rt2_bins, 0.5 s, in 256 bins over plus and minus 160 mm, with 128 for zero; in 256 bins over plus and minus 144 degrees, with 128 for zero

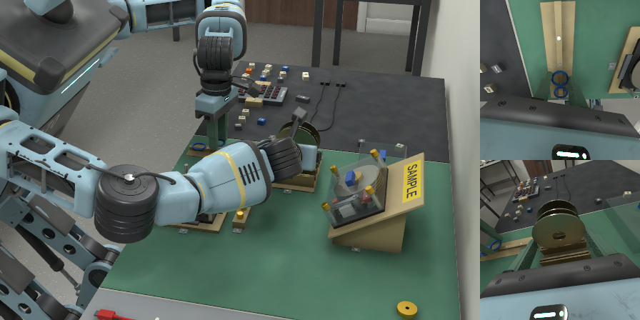R 599 103 59, 0 91 -42, 100 0 0, 93. L 416 153 38, 0 0 -100, -26 -97 0, 31. Base. Camera 774 -1112 765, -20 83 -51, 97 23 0

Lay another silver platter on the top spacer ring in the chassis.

0 96 106 164 111 128 128 63 129 181 153 128 128 128 205 128 128 128
